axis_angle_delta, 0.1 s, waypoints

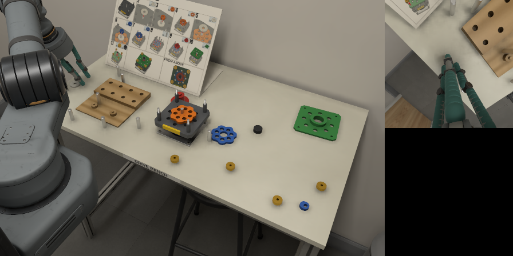R 586 416 19, 30 -16 -94, 1 -99 17, 26. Base. Camera -147 -461 781, 63 36 -69, 49 -87 0

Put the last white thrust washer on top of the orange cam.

position: 0.0 0.0 0.1; rotation: -0.45 -0.89 -0.08 0.3
base: 0.0 0.0 0.0
